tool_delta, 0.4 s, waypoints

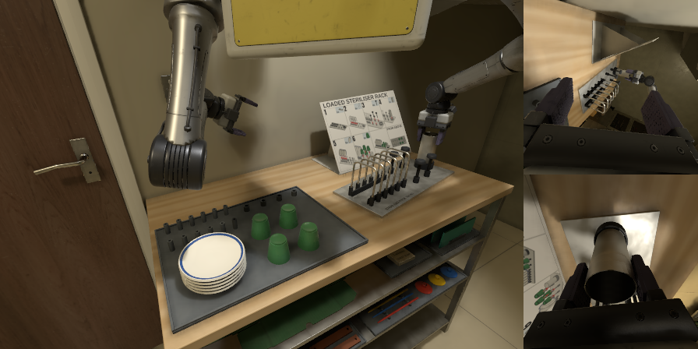R 622 347 921, 0 100 0, 63 0 -78, 55. L -64 208 850, 76 45 48, 44 -89 14, 94. Base. Camera 474, -3 45 89, 100 6 0

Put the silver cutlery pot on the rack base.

R500500510500500500495 L500500500 B500500500
